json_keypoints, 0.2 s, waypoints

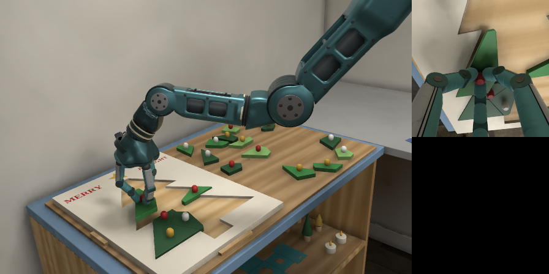R 482 374 70, 0 0 -100, -58 -81 0, 10, tips 0 -13 152, 11 6 152, -12 7 152. Base. Camera -279 785 566, 72 -58 -39, -64 -76 -6
{"arm": {"points": [481.7, 374.5, 190.4, 490.6, 386.6, 70.4, 473.0, 362.0, 70.5], "thumb": [0.0, -13.3, 151.8], "index": [10.9, 6.3, 152.3], "middle": [-12.5, 7.2, 152.1]}, "base": [0.0, 0.0, 0.000]}

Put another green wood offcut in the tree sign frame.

{"arm": {"points": [481.9, 374.0, 189.4, 487.8, 381.9, 69.4, 476.1, 365.6, 69.4], "thumb": [0.0, -2.2, 146.1], "index": [-4.6, -2.6, 142.4], "middle": [2.8, -1.4, 143.0]}}
